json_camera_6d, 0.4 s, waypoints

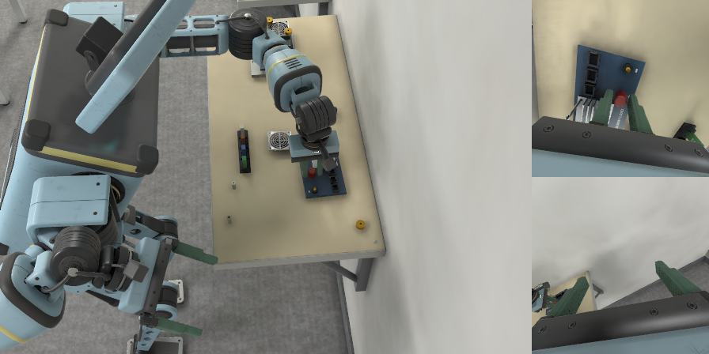R -104 190 1006, 87 35 35, -17 88 -45, 110. L 113 -16 1520, 2 57 82, -99 12 -6, 26. Base. Camera 1272, -3 -57 -82
{"right": {"position": [-0.104, 0.190, 1.006], "rotation": [0.460, -0.332, -0.823, -0.172, 0.876, -0.450], "gripper": 0.110}, "left": {"position": [0.113, -0.016, 1.520], "rotation": [0.133, 0.810, -0.571, -0.991, 0.122, -0.057], "gripper": 0.026}, "base": [0.000, 0.000, 0.000]}

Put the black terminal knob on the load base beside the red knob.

{"right": {"position": [-0.105, 0.190, 1.006], "rotation": [0.463, -0.332, -0.822, -0.172, 0.876, -0.450], "gripper": 0.110}, "left": {"position": [0.115, -0.053, 1.499], "rotation": [0.134, 0.810, -0.571, -0.991, 0.123, -0.057], "gripper": 0.044}, "base": [0.000, 0.000, 0.000]}
